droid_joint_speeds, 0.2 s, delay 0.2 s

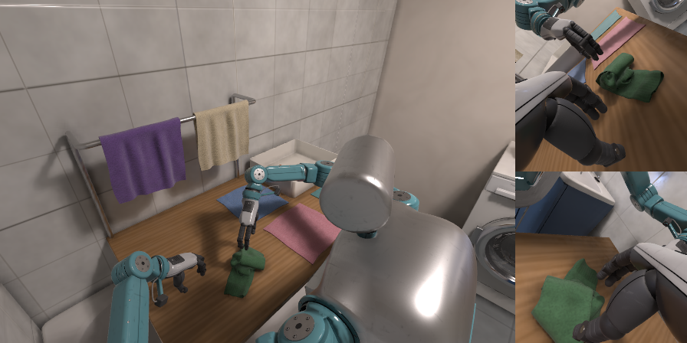R joints 95 25 -77 88 117 -72 -55, 482 -5 104, -5 12 -99, -40 91 12, 70, tips 15 4 124, 21 89 126, 4 89 125. L joints 71 57 -48 99 111 -76 -53, 506 218 88, 1 -17 -99, -6 98 -17, 50, tips 15 -14 125, 21 -79 126, 4 -79 126. Torso joints 185. Base. Camera 30 456 762, 57 -64 -51, -75 -66 -1

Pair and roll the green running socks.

[-0.08, 0.15, -0.04, -0.10, 0.19, 0.03, -0.29, 0.27, 0.000, 0.000, 0.000, 0.000, 0.000, 0.000, 0.000, 0.000, 0.000, -0.01, 0.00, 0.00, 0.00, 0.00, 0.00, -0.01, 0.48, 0.000, 0.000, 0.000, 0.000, 0.000, 0.000, 0.000, 0.000, 0.000, 0.003, 0.000, 0.000, 0.00]
